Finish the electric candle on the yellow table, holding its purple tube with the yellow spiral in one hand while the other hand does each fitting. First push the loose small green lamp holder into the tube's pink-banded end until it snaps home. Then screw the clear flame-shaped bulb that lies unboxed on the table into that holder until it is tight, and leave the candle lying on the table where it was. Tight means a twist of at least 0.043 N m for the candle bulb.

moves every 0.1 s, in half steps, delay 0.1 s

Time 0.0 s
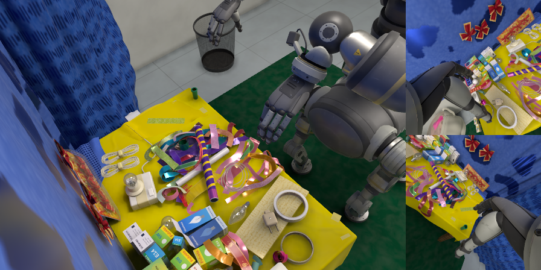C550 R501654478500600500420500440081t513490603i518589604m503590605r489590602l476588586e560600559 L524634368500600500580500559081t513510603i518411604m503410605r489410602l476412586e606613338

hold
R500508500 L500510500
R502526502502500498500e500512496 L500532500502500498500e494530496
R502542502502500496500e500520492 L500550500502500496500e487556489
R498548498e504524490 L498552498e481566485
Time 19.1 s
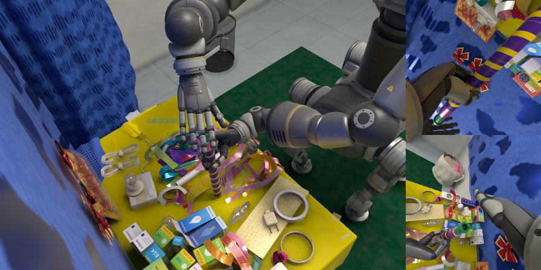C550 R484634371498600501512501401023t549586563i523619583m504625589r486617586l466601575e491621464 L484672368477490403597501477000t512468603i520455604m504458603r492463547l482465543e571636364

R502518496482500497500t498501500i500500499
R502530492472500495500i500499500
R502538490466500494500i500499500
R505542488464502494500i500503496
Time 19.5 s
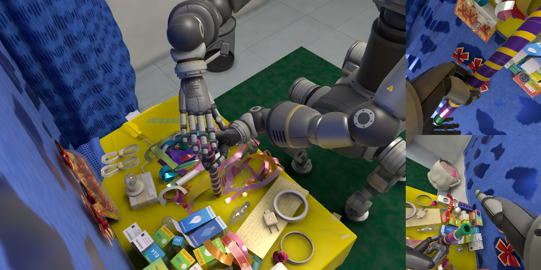C550 R485638369501599488512488401023t547587563i522618585m504629586r486621582l467603572e494626468 L484672368477490403597501477000t512468603i520455604m504458603r492463547l482465543e571636364

R505542488462502494500
R505546486464500494500t501500500
R505546488470498494500
R502544494482500497500
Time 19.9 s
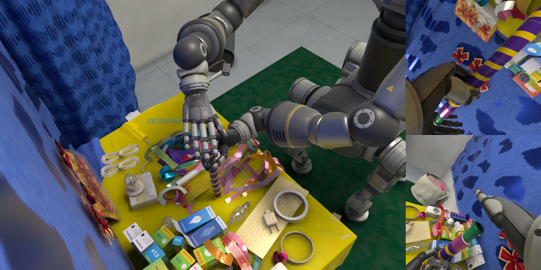C550 R486647366505592462510462408024t547587563i522618585m504629586r486621582l467603572e502637475 L484672368477490403597501477000t512468603i520455604m504458603r492463547l482465543e571636364

R500542500t498501500i500499500
R500534502t497501500i500502497
R500524502
R502518502t499500500
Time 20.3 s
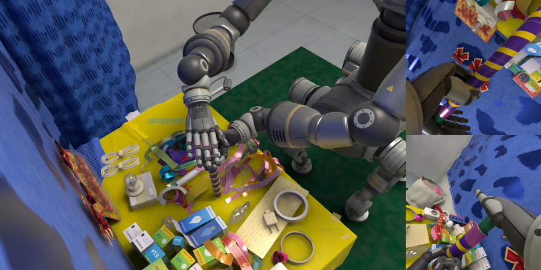C550 R486655365506589455509454411023t546588563i522617586m504629586r486621582l467603572e506641477 L484672368477490403597501477000t512468603i520455604m504458603r492463547l482465543e571636364

R502520502t502499500
R500520502
R500522502 Lt503489496m501502499
R500528502
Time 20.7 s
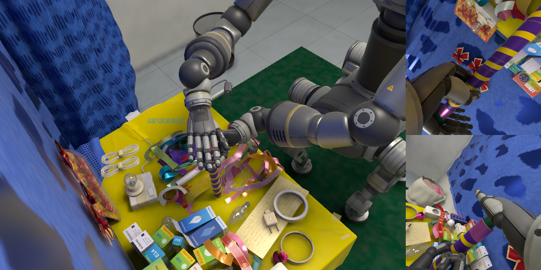C550 R487657366506589454509454412024t546587563i522618585m504629586r486621582l467603572e507642477 L484672368477490403597501477000t512468603i520455604m504458603r492463547l482465543e571636364

R500532502
R500536504
R500544504 Lt501489496m499501499
R500550504
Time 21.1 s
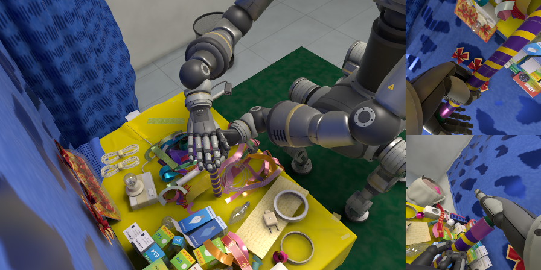C550 R487658366505589454510454412024t547587563i522618585m504629586r486621582l467603572e508642477 L484672368477490403597501477000t513468603i520455604m506458603r492463547l482465543e571636364

R500554504i500499500
R502556504i501502497 Li498509496m500503499
hold
hold
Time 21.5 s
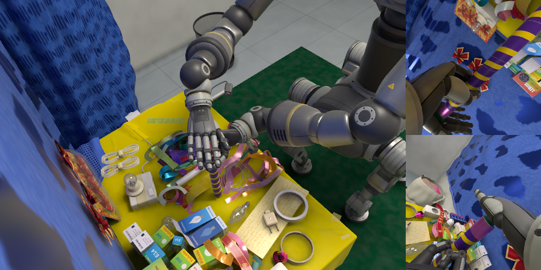C550 R486658366504589454510453412023t547587563i522617586m504629586r486621582l467603572e508642477 L484672368477490403597501477000t513467603i520454604m505457604r492463547l482465543e571636365

R500556502
hold
R500552504502498494500
R500550504500498494500
R500550504498498494500
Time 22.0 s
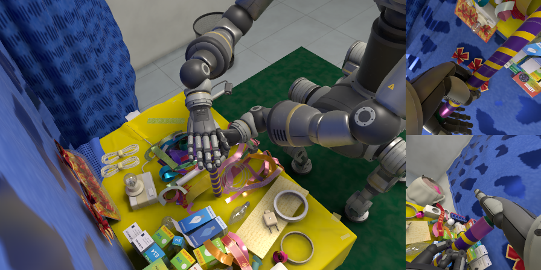C550 R486658366505589454509454412024t547587563i522618585m504629586r486621582l467603572e508642477 L484672368477490403597501477000t512467603i520455603m505457604r492463547l482465543e571636364

R500550504498498492500
R498550504
R498552504500498494500t499501500
R498520500494500496500t500501500
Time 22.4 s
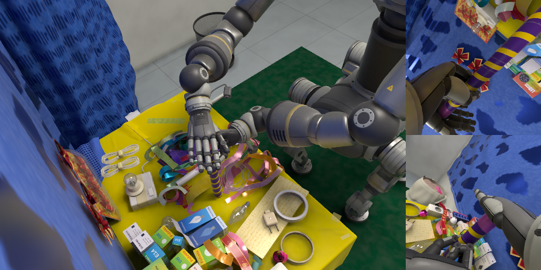C550 R486662367507588454509453412024t547587563i522618585m504629586r486621582l467603572e508643478 L484672368477490403597501477000t512468603i519455603m505457604r492463547l482465543e571637364

R500520504496500496500
R498522504
Rt501500500i500499500
Rt499500500i500502497
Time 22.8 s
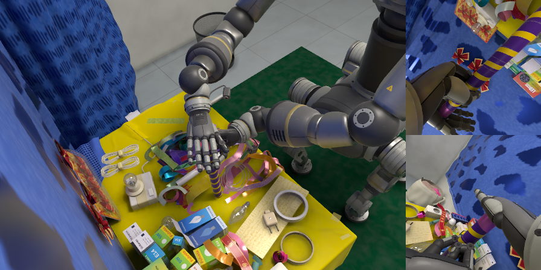C550 R486662367508587452508451413024t547587562i522618585m504629586r486621582l467603572e509644478 L484672369477489403597501477000t512468603i520455603m505457604r492463547l482465543e571636364

R500524502t499500500
Rt499500500i500504495
Rt498501500
R500520502t497501500
R500504502 Lt503490497
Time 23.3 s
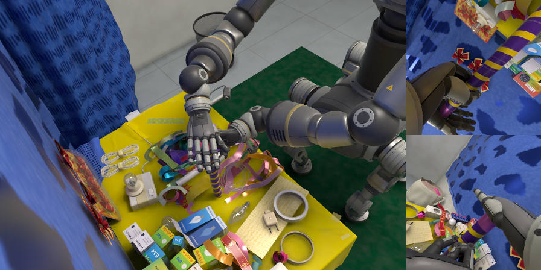C550 R486662367508587452508451413024t548587562i522618585m504629586r486621582l467603572e509643478 L484672369477489403597501477000t512468603i520455603m505457604r492463547l482465543e571636364

R500482500t499500500i500499500
R500448494502498498500i500502497
R500422492502498502500t501500500
R500418492502500502500
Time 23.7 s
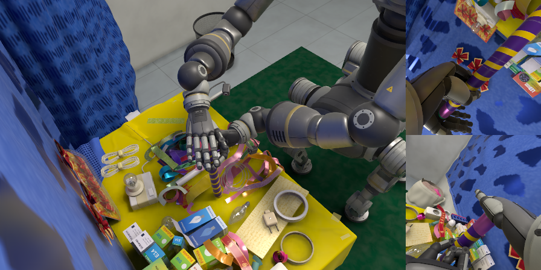C550 R486657366509588453508452413023t546587562i522616586m504629586r486621582l467603572e507642478 L484672368477489403597501477000t513468603i519455603m505458604r492463547l482465543e571636364

R500424494504500502500
R500440494
R500462496502500500500
R500484498
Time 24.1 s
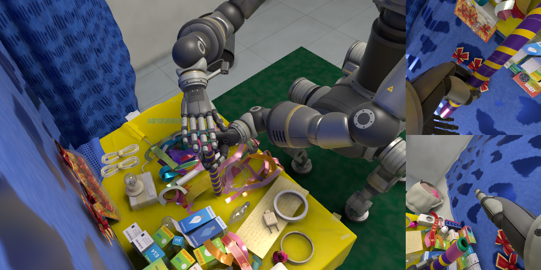C550 R486640365507589455510454412023t546587562i522618585m504629586r486621582l467603572e502636475 L484672368477490403597501477000t513468603i519455603m505458604r492463547l482465543e571636364

R500496500
R500502500500500500500 Lt501489496i498507497
hold
hold
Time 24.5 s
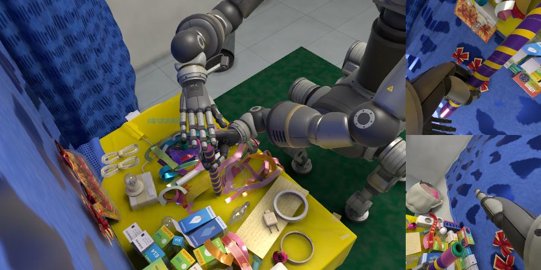C550 R486637365506589455510455411023t546587562i522618585m504629586r486621582l467603572e501635474 L484672368477490403597501477000t513468603i519455603m505458604r492463547l482465543e571636364

Rt509493504i500499501m500498502r500499501
Rt519472517i499489509m501489509r500483513l500494506
Rt512447532i499479516m501475516r503439516l505465516
Rt484428537i498476515m501470516r506417487l513436501 Li499507498m499503498
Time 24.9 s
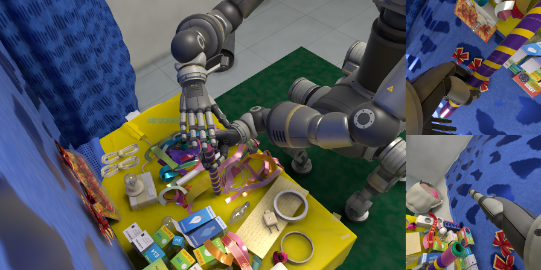C550 R486637365506589455510455411030t560573572i521610592m504622592r486612591l467599575e501635474 L484672368477490403597501477000t513467603i519455603m505458604r492463547l482465543e571636364

Rt452426526i499483509m501472510r506433463l514440477
Rt453451511r504470461l505464467
Rt469473499l504490475
Rt489489497r500499493l504499492
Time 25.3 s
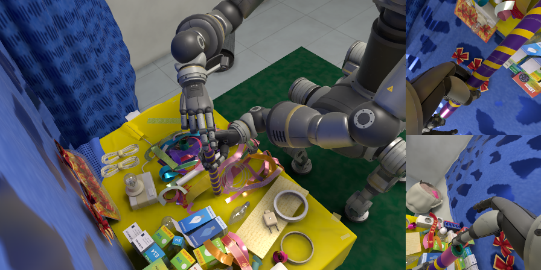C550 R486638365507589455510455411081t520497605i520590604m505590605r492533562l480533557e501635474 L484672368477490403597501477000t513467603i519454604m505458603r492463547l482465543e571636364

Rt496495498r500500496l502500495
Rr500501496
Rt499499500r500501498
hold
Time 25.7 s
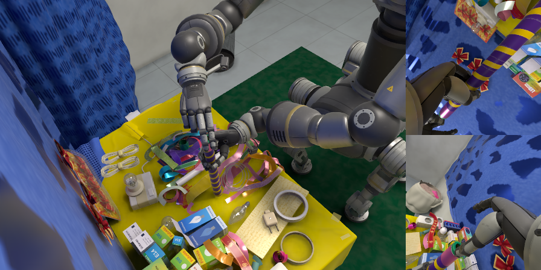C550 R486638365507589455510455411081t513490603i520589604m505590605r492533556l482533550e501635474 L484672368477490403597501477000t513467603i519454604m505458603r492463547l482465543e571636364

hold
R500502500 Lt501490497m500504498
hold
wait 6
L502492498
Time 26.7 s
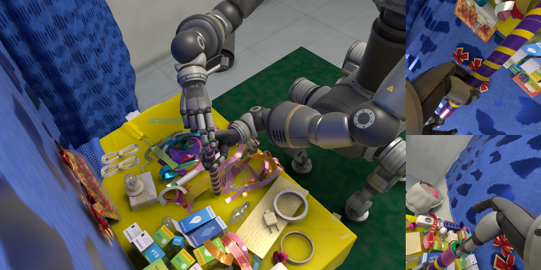C550 R486638365507589455510455411081t513489603i520589604m505590605r492534556l482533550e501636474 L484672368477490403597501477000t512468603i519455604m505458603r492463547l482465543e571636364

L506470496500502500500
R498500508502498502500 L508444494500504500500
R491496526502494504500 L512426493498506500500e509468448
R482498549504490506500t500503501i500494501m500496500 L525422485498508502500e519462435
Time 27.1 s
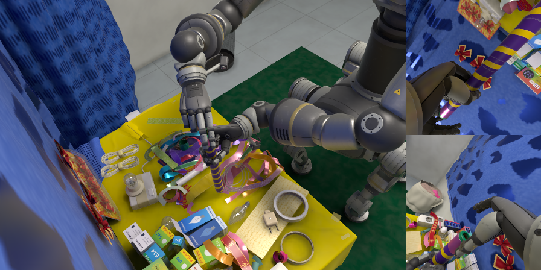C550 R486638366506589456511455411081t513489603i520589604m505590605r492534556l482533550e501635475 L485664367475490404597501475000t512468603i519455604m505458603r492463547l482465543e573634359

R472504573507484510500t500507501i500490501m500492500 L545432472498516502500
R472514581511478513500t500510501i500488500m500490500 L566450459498524500500
R478526573511474517500t500511500i500501500m500489500 L583472448498530502500t501489496m500502499e593454403
R494542544513472517500t500511500i500505500 L593490443498534502500e607448409
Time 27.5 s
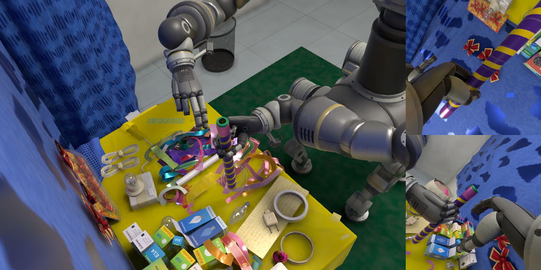C550 R480639381504592462526462411069t513497604i520578605m505581605r492534556l482533550e498632485 L496650361461488408592501461000t512468603i519455604m505458603r492463547l482465543e582626342

R516560503513470517500t500505500m500495500 L595496441498536502500e618444422
R534570470513472519500i500499500m500499500 L593496439498534502500e621440436
R542574452513474519500t500506500i500495500m500498500r500500499 L593496439498534502500e623436450
R545574442511474517500t500502500i500499500r499500500 L591496440498534502500e620436464
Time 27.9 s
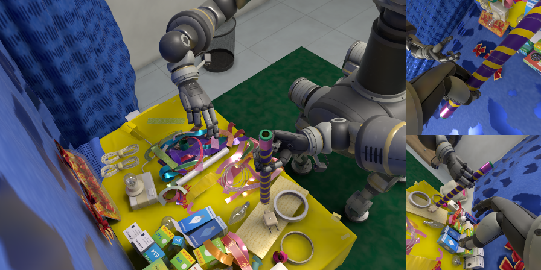C550 R484653381498596471549475416062t513504604i520583605m505575605r492534556l482533550e498632484 L516649349439487422579501439000t512467603i519455604m505458603r492463547l482465543e607614325

R547574438511476515500t500502500i500497500m500497500 L589498442496534502500e611438478
R547576440511476515500i500495500 L577498450496530502500e593448491
R547576440511476517500i500495500 L558498463498522500500e566462497
R545578442509476516500i500495500r501500500 L535498478500514500500
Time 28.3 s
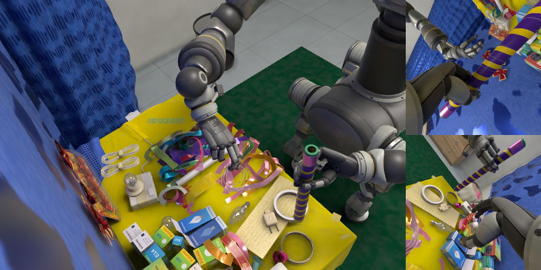C550 R494669368492597478566489426055t513507604i520578605m505572605r491534556l482533550e500635470 L533648338423484438562500422000t512467603i519455604m505458603r492463547l482465543e631601320

R541584450509480512500i500495500 L515500489
R530586461507484510500t500506500i500497500m500497500
R519590479504490506500t499500500i500497500m500500501
R508584492
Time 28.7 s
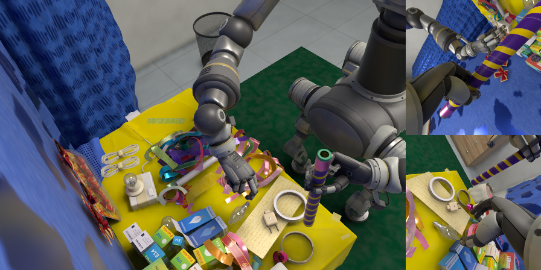C550 R502688359486597483577500436050t513509604i520573605m505571605r492534556l482533550e506637455 L537648336420484442559501419000t512467603i519455604m505458603r492463547l482465543e636598320

R502564498m500501500
R500538500
R500518500t500499500
hold
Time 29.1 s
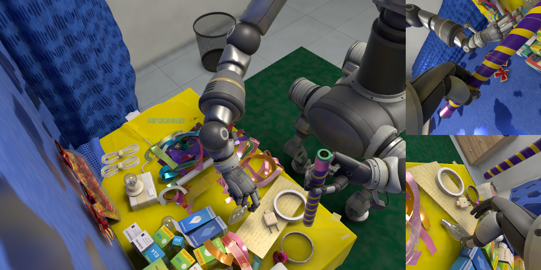C550 R502700358486597482577500436052t512507604i520572605m505571605r492534556l482533550e511639450 L536648336420484442559501419000t512467603i519455604m505458603r492463547l482465543e636598320

hold
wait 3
R500498500
hold
hold
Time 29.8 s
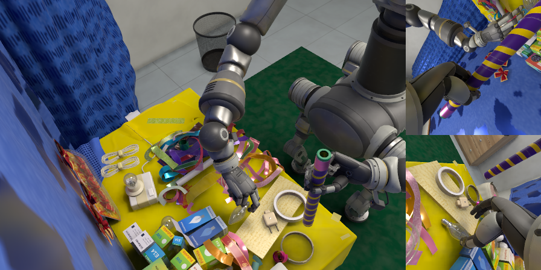C550 R502700358486597482577500436052t512507604i520572605m505571605r492534556l482533550e511640450 L536648336420484442559501419000t512467603i519455604m505458603r492463547l482465543e636598320

hold
R496520498500500502500
R494538496
R496546492
R494546492
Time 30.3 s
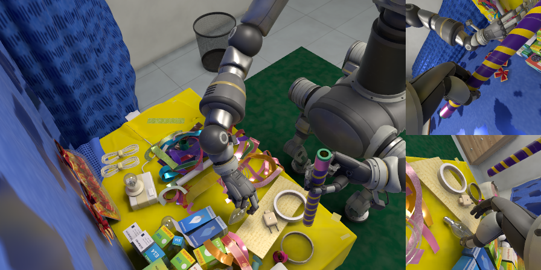C550 R501704358485597483577500436052t512507604i520572605m505571605r492534556l482533550e513640448 L536648336420484442559501419000t512467603i519455604m505458603r492463547l482465543e636598320

R494538492
R494530494
R498516498
hold
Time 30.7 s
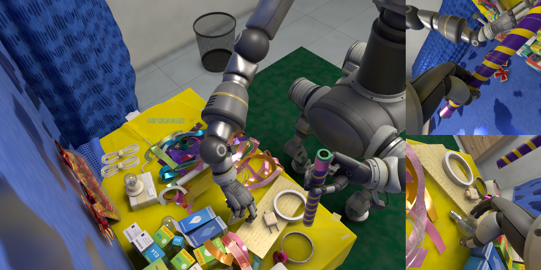C550 R500712356485597482577500436052t512507604i520572605m505571605r492534556l482533550e516639441 L536648336420484442559501419000t512467603i519455604m505458603r492463547l482465543e636598320

hold
Rt500502500i500498500m500498500
Rt500505500i500495500m500495500
hold
Rt500505500i500495500m500495500 L500500500
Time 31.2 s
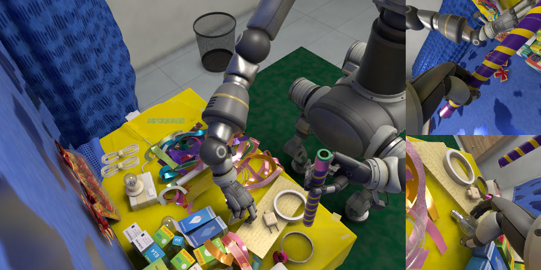C550 R500713356485597482577500436048t512509604i520570605m505570605r492534556l482533550e517639441 L536648336420484442559501419000t512467603i519455604m505458603r492463547l482465543e636598320

Rt500504500i500495500m500495500
Rt500504500i500495500m500495500
Rt500504500i500495500m500495500
Rt500504500i500495500m500495500
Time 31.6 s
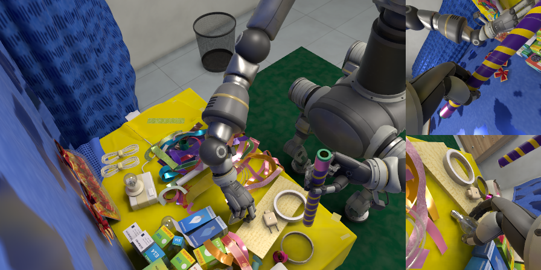C550 R500713356485597482577500436037t512514605i520563605m505563605r492534556l482533550e517639441 L536648336420484442559501419000t512467603i519455604m505458603r492463547l482465543e636598320

Rt500504500i500495500m500498500
Rt500501500i500499500
Rt500506499i500497499m500497499
Rt501512498i500495499m500494498r500500498l500500498
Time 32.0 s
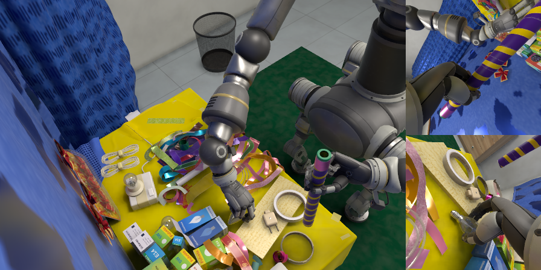C550 R500713356485597482577500436033t512515605i520560606m505561606r492534556l482533550e517639441 L536648336420484442559501419000t512467603i519455604m505458603r492463547l482465543e636598320

R500496500t501516497i499492499m500492498 Lt500490497
R500476498i499493499r500500497l501500498
R500456500l501500498
R500448502r500500498e477492527
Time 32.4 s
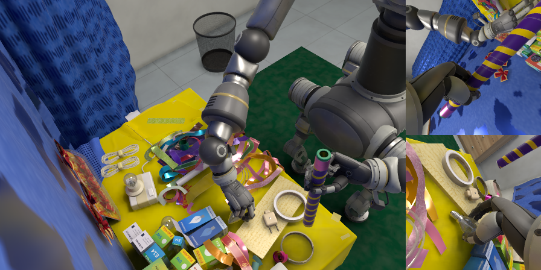C550 R500711356485597482577500436030t512516605i520559606m505560605r492534553l482533548e516639442 L536648336420484442559501419000t512468603i519455604m505458603r492463547l482465543e636598320

R500454502r500500498l500500498e479490521
R500472498e488496509
Rr499500498l500500498
hold
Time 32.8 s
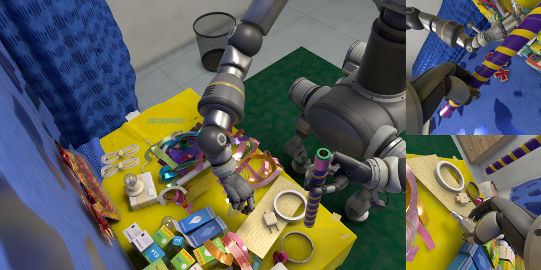C550 R500702356485597482577500436030t512516605i520559606m505560605r492533551l483533546e512638447 L537648336420484442559501419000t511468603i519455604m505458603r492463547l482465543e636598320

Rr500500498l500501498
hold
R500500500
R502488500496498502500r500501499l500501499
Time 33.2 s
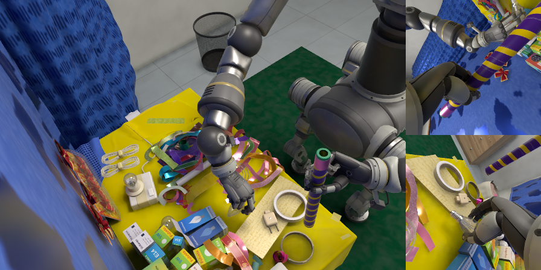C550 R500702356485597482577500436030t512516605i520559606m505560605r492533549l482534544e512638447 L536648336420484442559501419000t511468603i519455604m505458603r492463547l482465543e636598320

R506466502492496504500 Lt502489496
R510442506486492503500
R516420509478488505500
R518406509474488507500r499501499
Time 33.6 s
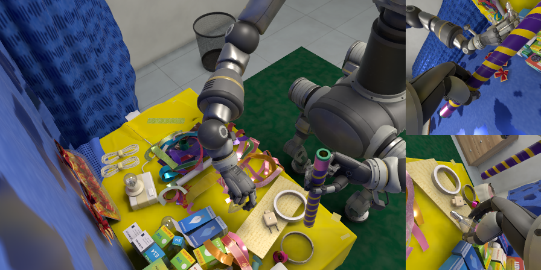C550 R501695356484596476579498439030t512516605i520559606m505560605r492534548l482534543e510639452 L536648336420484442559501419000t512468603i519455604m505458603r492463547l482465543e636598320

R518400509474486507500
R518398509474486507500
R518398509474486507500
R518400509472486507500
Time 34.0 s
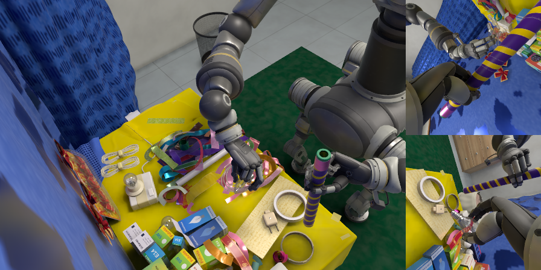C550 R505673358482588456585491448030t512516605i520559606m505560605r491535547l482535543e506639463 L536648336420484442559501419000t512468603i519455604m505458603r492463547l482465543e636598320

R520400507472486509500
R522400505472486509500
R522400503470484508500e485486515
R524402503468484508500
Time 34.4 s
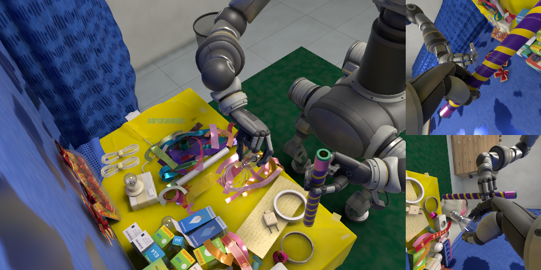C550 R509650359483575437591487460030t512516605i520559606m505560605r491535547l482535543e503637468 L536648336420484442559501419000t512468603i519455604m505458603r492463547l482465543e636598320

R526404501468484508500
R528408499468484508500
R528412497468482508500
R528414497470482508500
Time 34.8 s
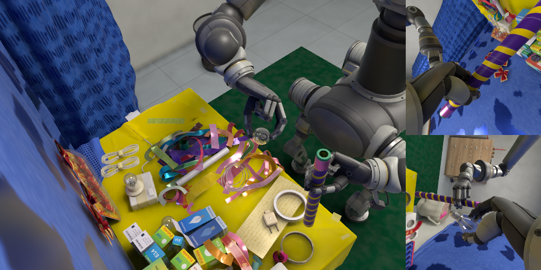C550 R515629359487557419596485475030t512516605i520559606m505560605r491535547l482535543e501635470 L536648336420484442559501419000t512468603i519455604m505458603r492463547l482465543e636598320

R528414497470484508500
R530420494468484508500
R535434484468484508500
R540452470468484508500
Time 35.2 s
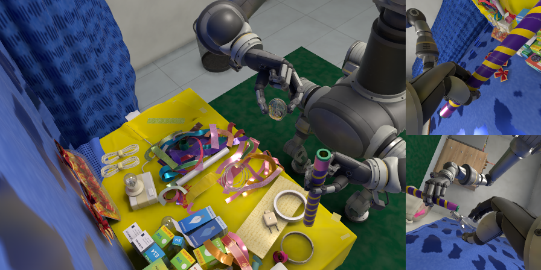C550 R522610357496535407599487491030t512516605i520559606m505560605r491535547l482535543e500634466 L536648336420484442559501419000t512468603i519455604m505458603r492463547l482465543e636598320

R546474454468484508500
R551492444470486508500
R553504441472486507500e526508451
R543514450478488507500e518502465
